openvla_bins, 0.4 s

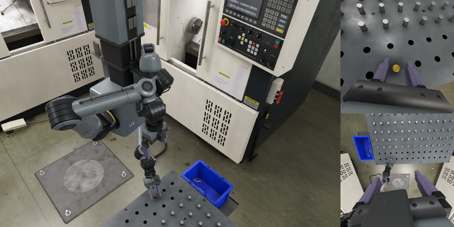R -63 140 1059, -2 74 68, -61 53 -59, 94. L -91 505 1565, 22 97 8, -93 24 -28, 45. Base. Camera 1660, 2 -74 -68

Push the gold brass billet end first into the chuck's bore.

128 128 128 128 128 128 255 128 129 129 128 128 128 13 128 128 128
